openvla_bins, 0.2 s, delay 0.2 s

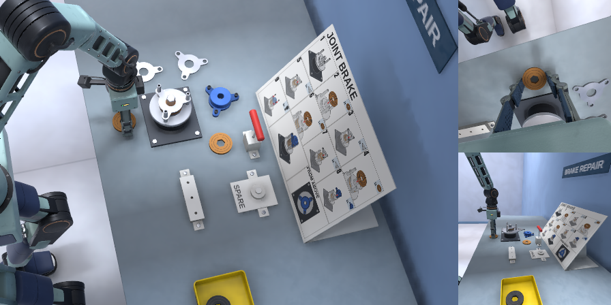R -259 -85 1730, -9 43 90, -25 -88 39, 57. Base. Camera 2384, 9 -43 -90

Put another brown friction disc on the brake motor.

130 121 113 128 128 128 85 128 128 128
